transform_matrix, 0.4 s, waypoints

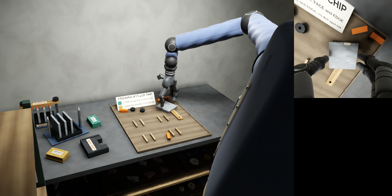R 634 -681 916, -1 0 -100, -16 -99 0, 84, tips 0 -54 177, 15 53 178, -15 52 179. Camera 97 611 1654, 41 -78 -46, -87 -49 5
matrix: 0.988 -0.157 -0.010 0.634 -0.157 -0.988 0.002 -0.681 -0.010 -0.001 -1.000 0.916; gripper: 0.084; thumb: 0.000 -0.054 0.177; index: 0.015 0.053 0.178; middle: -0.015 0.052 0.179

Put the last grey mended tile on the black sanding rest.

matrix: 0.988 -0.157 -0.008 0.632 -0.157 -0.988 -0.005 -0.681 -0.007 0.006 -1.000 0.893; thumb: 0.000 -0.054 0.176; middle: -0.015 0.053 0.179
